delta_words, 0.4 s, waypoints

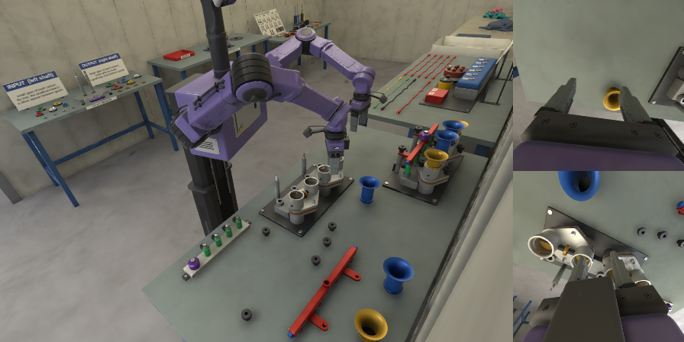R 208 610 827, 1 100 1, -9 1 -100, 44. L 394 640 1167, 0 100 0, -67 0 -74, 78. Base. Camera 781, -6 59 81, 100 10 0

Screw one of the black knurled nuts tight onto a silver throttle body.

R left 18 down 65 near 114 tipnear 1 ccw 52 close 1 L right 0 tipaway 0 B500500500
